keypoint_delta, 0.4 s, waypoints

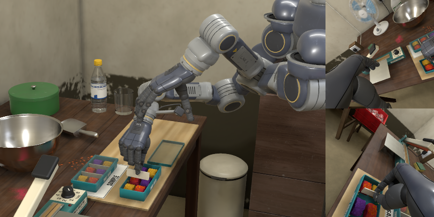R -56 716 1306, -3 100 -9, -37 -10 -92, 0, tips 15 39 124, 17 51 125, 6 46 63, -10 42 56, -22 41 51. L 17 468 1122, 0 100 0, 100 0 -7, 96, tips 15 12 123, 21 -106 124, 4 -106 125, -13 -107 122, -28 -104 102. Camera 793, 1 37 93, 100 -2 0

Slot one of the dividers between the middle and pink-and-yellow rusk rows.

R494512504512500493511500494t501509497i502490497m500499501r500499502l501499501 L500501500
